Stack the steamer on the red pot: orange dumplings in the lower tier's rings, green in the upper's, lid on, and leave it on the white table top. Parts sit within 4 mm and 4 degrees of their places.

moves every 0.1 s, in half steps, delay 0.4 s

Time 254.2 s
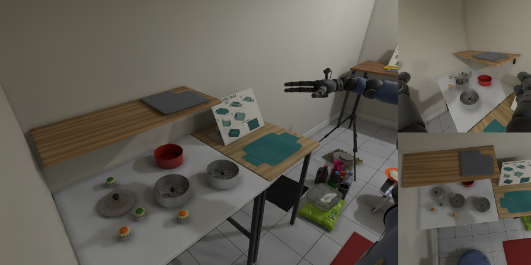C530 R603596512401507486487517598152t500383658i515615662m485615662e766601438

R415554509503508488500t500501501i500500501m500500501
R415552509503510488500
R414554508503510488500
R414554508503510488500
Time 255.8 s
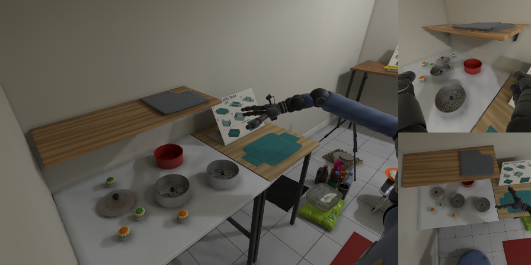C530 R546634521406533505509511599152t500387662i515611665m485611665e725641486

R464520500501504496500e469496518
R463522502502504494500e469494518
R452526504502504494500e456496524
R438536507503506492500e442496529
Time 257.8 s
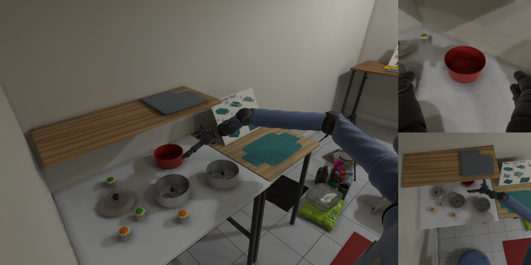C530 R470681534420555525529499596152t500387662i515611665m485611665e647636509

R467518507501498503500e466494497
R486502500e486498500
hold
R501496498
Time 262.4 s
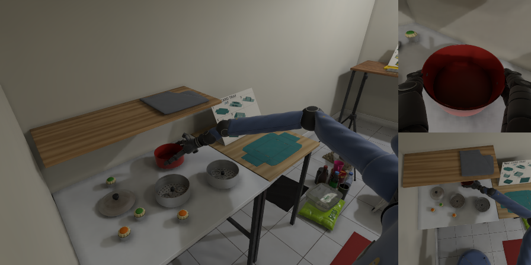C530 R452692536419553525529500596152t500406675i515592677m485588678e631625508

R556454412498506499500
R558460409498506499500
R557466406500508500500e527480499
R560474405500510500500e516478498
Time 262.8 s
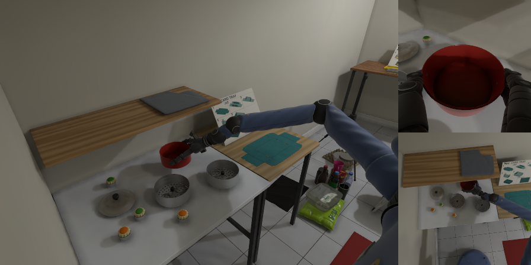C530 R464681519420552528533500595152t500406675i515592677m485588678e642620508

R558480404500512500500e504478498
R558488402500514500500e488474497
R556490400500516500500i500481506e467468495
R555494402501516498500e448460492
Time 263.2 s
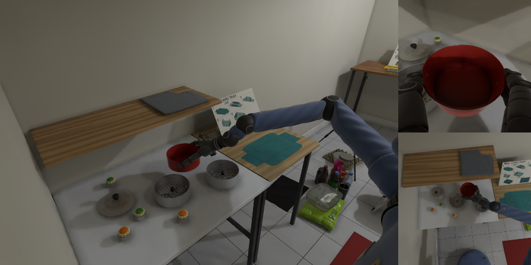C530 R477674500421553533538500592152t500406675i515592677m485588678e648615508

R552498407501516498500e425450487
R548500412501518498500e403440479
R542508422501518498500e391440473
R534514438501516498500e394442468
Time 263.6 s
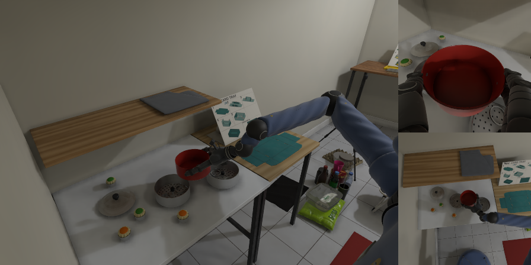C530 R490673480425552540548501588152t500406675i515592677m485588678e641607507

R529518445501514498500e388442460
R526520450503514499500e379422444
R515528462504514498500t500525508e376402426
R506532473502514497500e381400412
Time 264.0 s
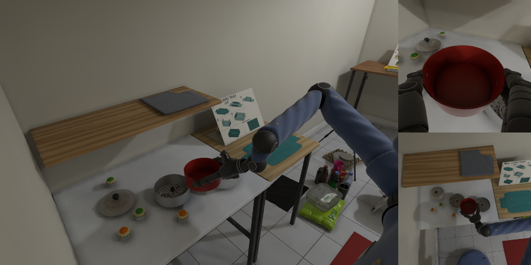C530 R500675463430553548557501582152t500406675i515591677m485588678e621595501

R505534477501514498500e384414407
R506536480501514498500e385430402
R503538485501514498500e393454408
R498538492503512499500e409478423
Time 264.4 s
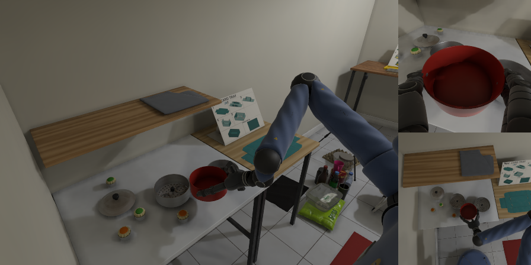C530 R504681454434553554564501577152t500406675i515592677m485588678e595576487

R498524496503508499500e445494456
R499506497501504498500e483500486
hold
hold
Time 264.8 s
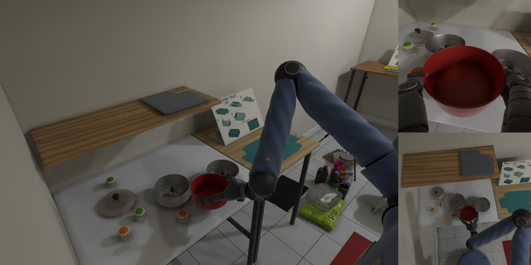C530 R505690451440553560571501570152t500407675i515592677m485588678e572565467

Ri500482506m500480505
hold
hold
hold
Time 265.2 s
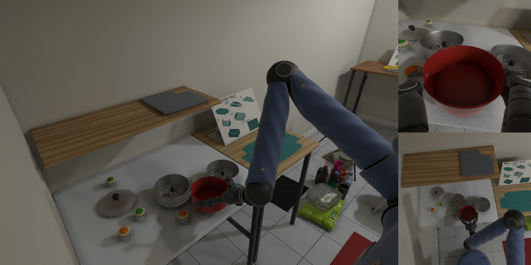C530 R504693451442553562573500569152t500407675i515592677m485588678e570565465

R501510496e484498487
R501526496e465492465
R501524496e467494464
R499514497e479496477
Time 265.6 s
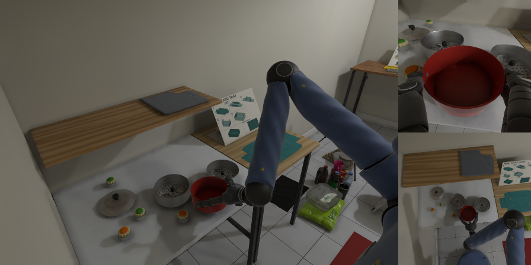C530 R504693451442553562573500569152t500407675i515592677m485588678e570565465

R501504498e494498491
Re502502501
hold
hold
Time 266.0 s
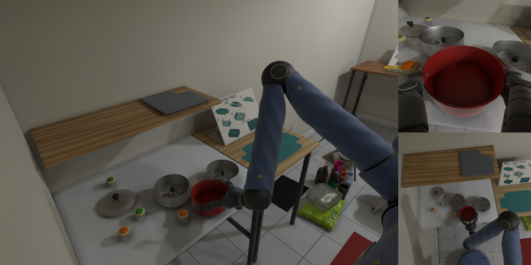C530 R504698451441553562573500569152t500407675i515592677m485588678e562563457

hold
hold
R499498494
hold
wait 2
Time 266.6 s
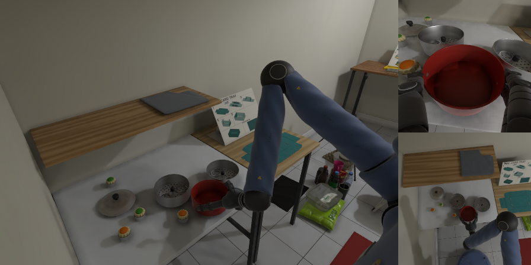C530 R504699451441553562573500569152t500407675i515592677m485588678e562563456

R501498498t500512505i500491503m500489503
Rt500500499i500500501m500500501
Rt500499500i500502499m500502500
Rt500498499i500502498m500503500
Rt500496499i500503498m500503499
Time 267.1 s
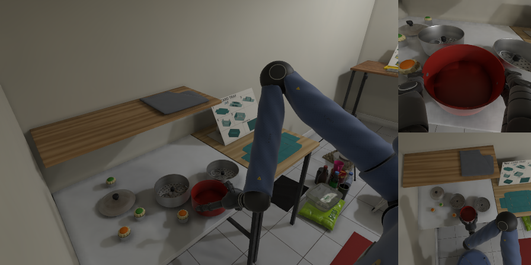C530 R504699451441553562573500569152t500407676i515592677m485588678e561563456

Rt500492496i500508495m500509496
Rt500485490i500515489m500516489
Ri500511492m500515490
Rt500492494
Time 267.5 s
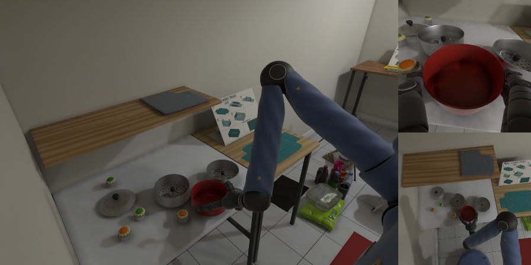C530 R504699451441553562573500569152t500404675i515594676m485591678e562563456

Rt500499498
Rt500501500
hold
R501494496e504496501
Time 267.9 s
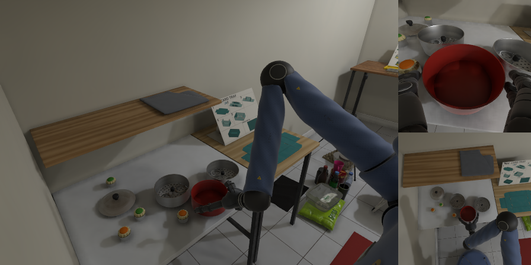C530 R504699451442553562573500569152t500391666i515607667m485605669e562563456

R499486497e507480490
R499478497e512468486
R502472497e518464488
R502472497e523468494
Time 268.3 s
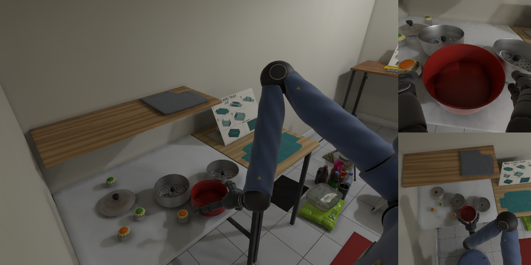C530 R504699451442553562573500569152t500391665i515608667m485608667e562562455

R501472498e527476503
R502474501499500497500t500508506i500492506m500491506
R504476508498498496500t500511508i500488508m500488508
R507478514496496495500t500512508i500488508m500488508
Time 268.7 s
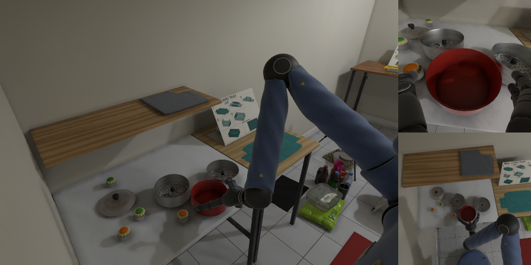C530 R504694451441552562573500569152t500391665i515608667m485608667e564554451

R511474519494494494500t500512507i500488507m500489507
R512472525494492491500t500511505i500489505m500489505
R515470529494490491500t500509503i500489503m500489503
R513472530492488490500t500507501i500490501m500489501
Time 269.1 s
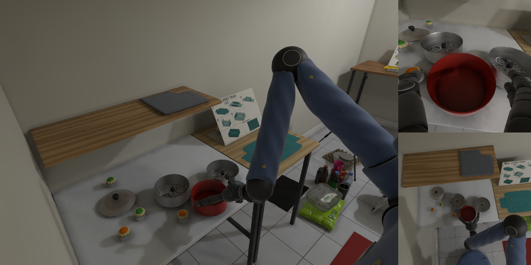C530 R505689453442555560572499570152t500400672i515598673m485598674e574550457

R514474533491488489500i500488500m500488500
R515480536492490490500t500504500i500489500m500489500e633524566
R516486537492490490500t500510500i500489500m500489500e626540564
R515492539492488490500t500510500i500489500m500489500e626566571
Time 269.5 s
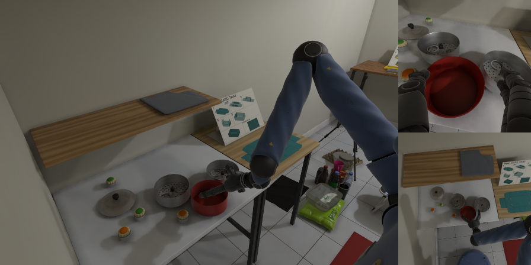C530 R508684459442561554567498574149t500412677i515585678m485584679e600550473

R519498541491488489500t500509500i500489500m500489500e620584572
R519502541491490489500t500508500i500488500m500489500e607588563
R519502541492490490500t500508500i500488500m500489500e595578548
R519502541494490491500t500508500i500488500m500489500e585566535
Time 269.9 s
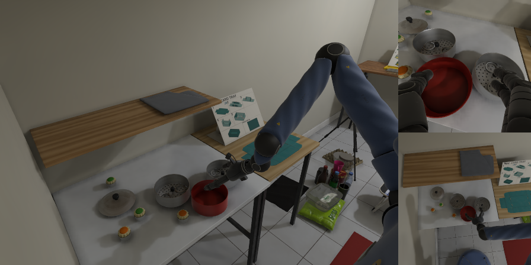C530 R511681468443568546561497579126t500422677i515571678m485570678e626557486

R520500539494490491500t500509499i500488500m500489500e578566530
R521502538492490490500t500509500i500488500m500489500e572562526
R524504540492492490500t500510500i500488500m500488500e564546516
R525506538492492490500t500510500i500488500m500488500
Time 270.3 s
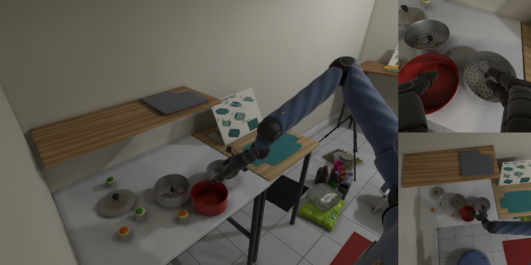C530 R515682478446575538554497584103t500432677i515557678m485557678e646572496

R522506536493490488500t500510500i500488500m500488500
R521504533493490488500t500510500i500488500m500488500
R519504529494492491500t500511500i500488500m500487500
R516504523496494492500t500512500i500488500m500487500
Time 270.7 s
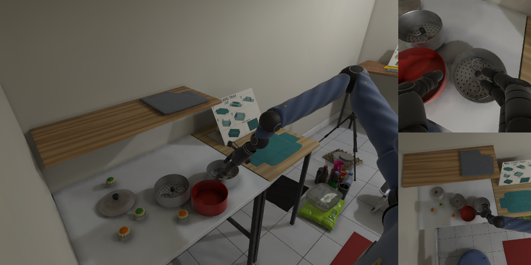C530 R520684486449581530548498588077t500443677i515543678m485544678e659581499

R514502519497494493500t500512500i500495500m500494500
R512500515496496495500t500513500i500495500m500495500
R508500510498498496500t500513500
R505500503499498497500t500502499m500498499
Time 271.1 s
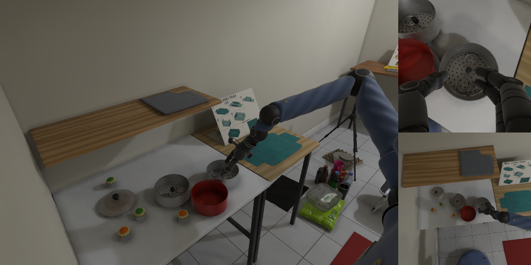C530 R525685493453586523542499591050t500456677i515529678m485529679e665584500

R502498501t500505498i500495498m500494498
Rt500504500i500499500m500499500
Rt500506499i500497499m500498499
Rt500509498i500494499m500495499
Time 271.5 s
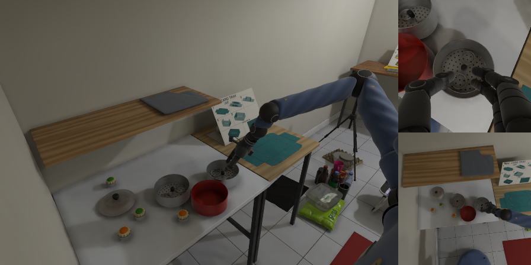C530 R527686496455587520539499592032t500470677i515524678m485524678e667585500

Rt500502500i500501500m500501500
Rt500501500i500501500m500499500
Rt500498502i500505501m500504501
Ri500503501
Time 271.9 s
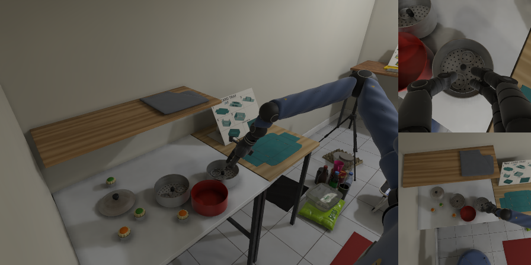C530 R527686496456587520539499592023t500475675i515521677m485521677e667586500

R493506496e492502502
R481520497e478504505
R469536499e463514509
R465550503e461524512
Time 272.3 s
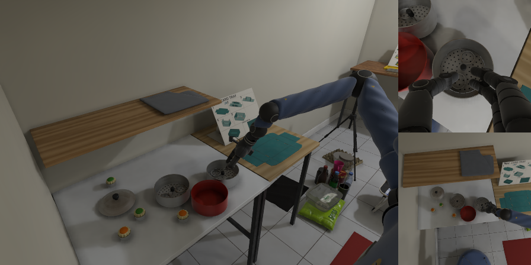C530 R527686496456587520539499592025t500475676i515523678m485522678e667586500

R471552505t500506500i500495500m500496500e466526511
R481542504499500502500
R493526500i500495500m500496500
R498508499t500501499i500499499m500501500
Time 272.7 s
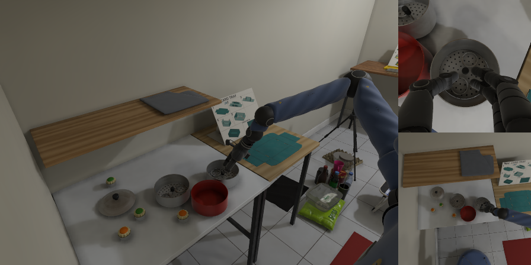C530 R521694497456588520539499592026t500475677i515523678m485523678e659587501

Rt500504499i500497499m500498500
Rt500507498i500495499m500495499
Rt500510497i500493498m500492498
Rt500511496i500491497m500491497
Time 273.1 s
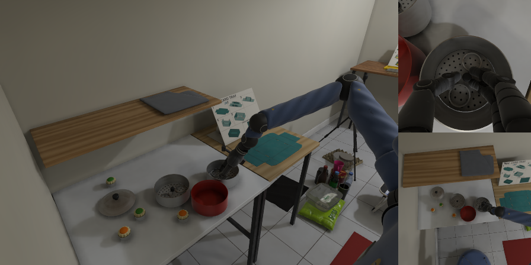C530 R518701498456588519539500592016t500481677i515519678m485520678e656590503

Rt500510496m500491497
Rt500511496i500491497m500490497
hold
hold
Rt500511495
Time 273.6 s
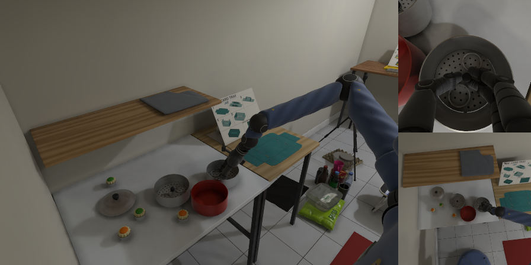C530 R518701498455587519539500592008t500486675i515515677m485517678e656590503

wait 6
R503474499500504500500
R506450499500510500500
R508424498502518501500e502460487
R509410494503528499500
R504412483501534498500
R495426468501536498500
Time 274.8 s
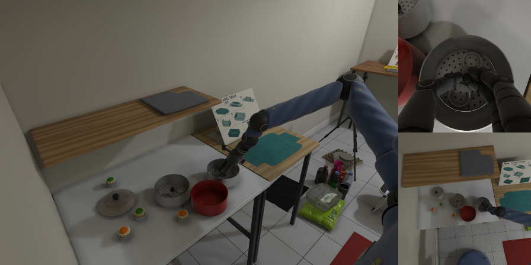C530 R519697498456587520543500590008t500486675i515515677m485517678e657588502

R480444446501536498500e422438473
R469460427501536498500e395434467
R460476411501534498500e375440461
R455486405501534498500e364448456
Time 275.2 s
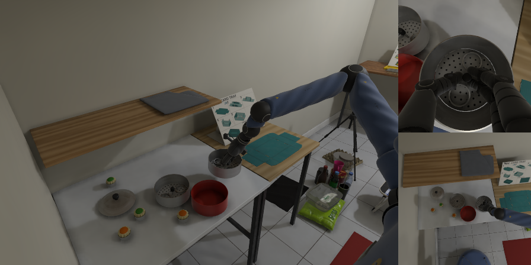C530 R520680495462587530562500578008t500486675i515515677m485517678e652576498

R450496405501530498500e360460451
R448502408503528499500e362470447
R449508414503526499500e370480446
R453512419500524500500e383486445
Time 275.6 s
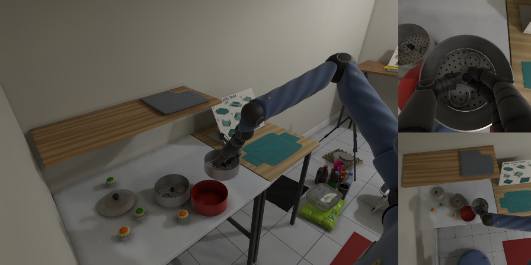C530 R512674478471588539580500560008t500486675i515515677m485517678e627562489

R464514438500520500500e409478445
R477512459500514500500e437472447
R490504479500508500500e470480469
hold
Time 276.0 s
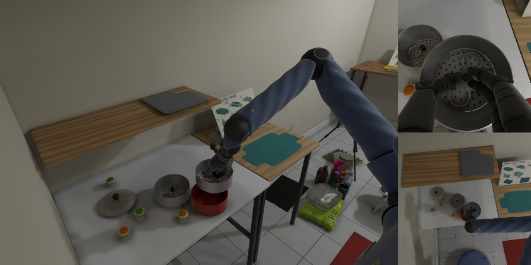C530 R502676460480587544590499543008t500486675i515515677m485517678e599556476

hold
R499496497
hold
hold
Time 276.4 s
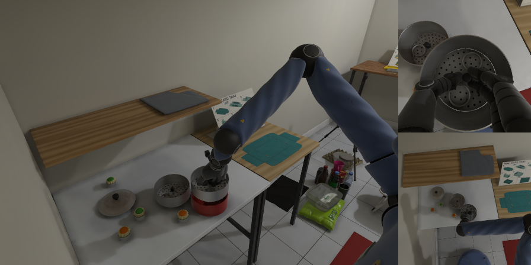C530 R499678455483587546593499536008t500486675i515514677m485517678e590551468

hold
hold
R501508498496500499500e501496498
R500520500492500497500e502490494
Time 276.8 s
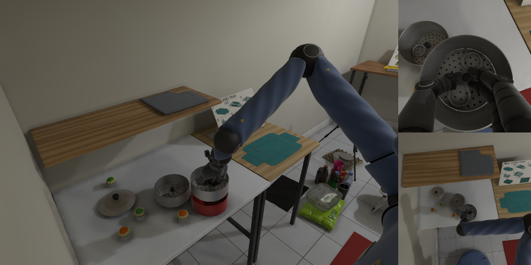C530 R498678454483587545593499536008t500486675i515514677m485517678e590552468

R500522500e498498499
R498520499496500499500e497512505
R498516496
R498512496
hold
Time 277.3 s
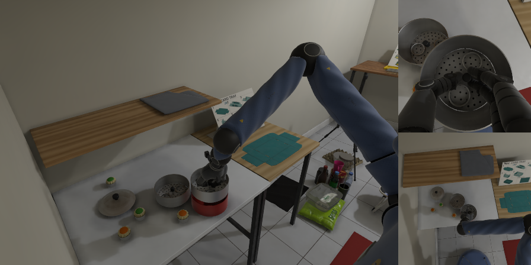C530 R498682455484589542593499536008t500486675i515514677m485517678e589550467

hold
hold
R501498498t500505498i500496499m500495498
Rt500499500i500499500m500499500
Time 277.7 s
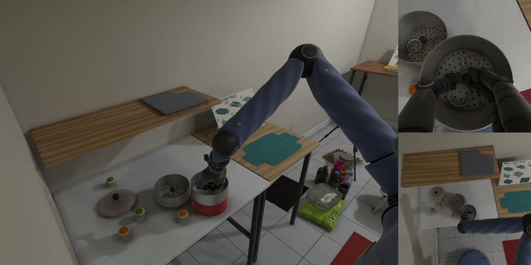C530 R498686455484590541593500536008t500486675i515514677m485517678e588552468

Rt500498500i500501500m500502500
Rt500497500i500503500m500503500
Rt500497500i500504500m500504500
Rt500495500i500505500m500505500
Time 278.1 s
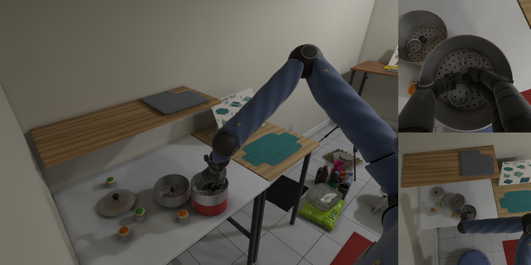C530 R498686455484590541593500536010t500484676i515515677m485518678e588552468

Rt500495500i500505500
Rt500496501m500501500
Rt500497501
hold
R501484496
